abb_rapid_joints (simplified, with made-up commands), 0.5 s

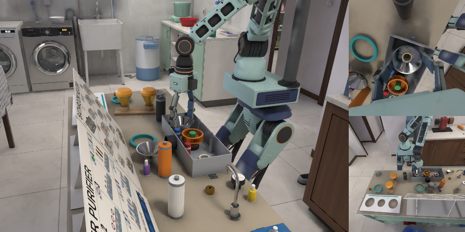R joints -73 41 -62 124 52 47 34, 395 144 887, 1 0 -100, -84 -54 -1, 92. Torso joints 352. Base. Camera 754 1110 1361, -29 -86 -41, -95 31 2
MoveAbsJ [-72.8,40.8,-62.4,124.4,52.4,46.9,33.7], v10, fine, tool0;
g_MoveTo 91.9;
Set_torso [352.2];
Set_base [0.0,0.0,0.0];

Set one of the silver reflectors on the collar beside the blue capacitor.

MoveAbsJ [-72.8,40.9,-62.3,124.5,52.5,46.7,33.7], v10, fine, tool0;
g_MoveTo 106.9;
